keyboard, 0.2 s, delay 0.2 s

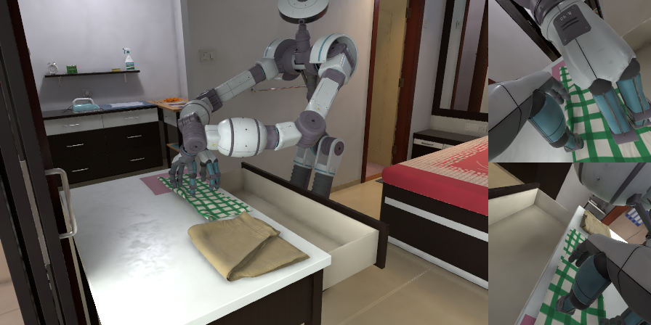R -161 491 1310, -2 100 -3, 51 -1 -86, 90, tips 21 3 153, 30 113 154, 5 113 154. L -250 489 1251, -5 100 -2, 64 1 -77, 90, tips 21 -3 153, 30 -113 155, 6 -113 154. Base. Camera 1394, -1 30 95, 100 3 0

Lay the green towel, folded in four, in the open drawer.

R> f4 x1 L> f4
